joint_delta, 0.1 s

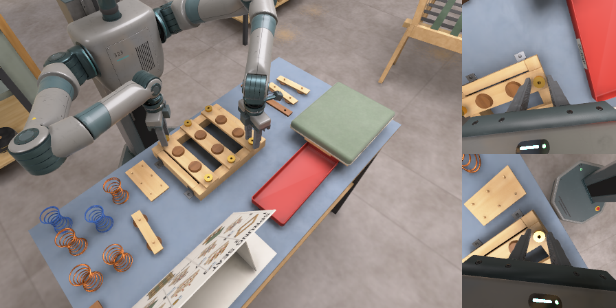R joints 102 34 -91 133 -79 87 -129, 422 -113 934, 0 0 -100, -74 68 0, 41. L joints 117 18 -125 85 119 -69 130, 667 108 933, 0 0 -100, 97 -24 0, 41. Torso joints 611. Base. Camera 1087 -395 1771, -42 39 -82, 70 71 -2

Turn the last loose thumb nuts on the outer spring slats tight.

R493500507499500505415473 L505497489499510507578473
